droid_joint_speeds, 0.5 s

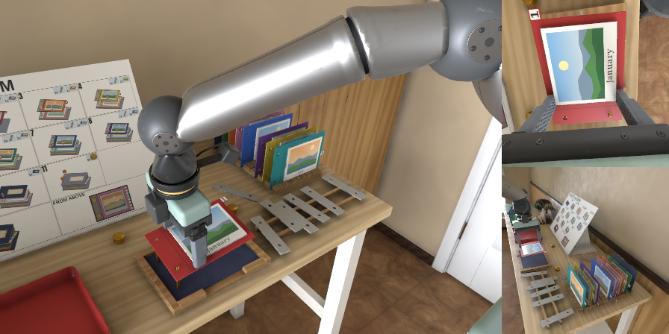R joints -43 47 8 71 -16 64 -34, 497 443 74, 10 -11 -99, -100 0 -10, 87. Torso joints 450. Camera 51 685 536, 65 -54 -53, -61 -79 6

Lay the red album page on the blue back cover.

[0.00, 0.02, 0.00, 0.02, -0.01, -0.04, 0.01, 0.30, 0.000]
